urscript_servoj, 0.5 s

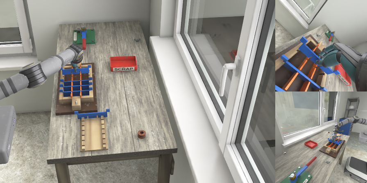R joints -14 75 63 57 -37 41 -39, 449 476 89, 0 8 -100, 1 100 8, 0, tips 13 33 105, 20 46 105, 6 46 105. Torso joints 531. Base. Camera 536 -1157 1151, 12 79 -60, 99 -14 1
servoj([-0.2415, 1.3105, 1.0988, 1.0034, -0.6375, 0.7078, -0.6866])
rq_move(254)
set_thumb([0.013, 0.033, 0.105])
set_index([0.020, 0.046, 0.105])
set_middle([0.006, 0.046, 0.105])
set_torso([0.531])
set_base([0.000, 0.000, 0.0000])

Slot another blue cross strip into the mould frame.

servoj([-0.2109, 1.3406, 1.1037, 1.0459, -0.6367, 0.6348, -0.7061])
rq_move(255)
set_thumb([0.015, 0.047, 0.100])
set_index([0.019, 0.040, 0.103])
set_middle([0.005, 0.040, 0.102])
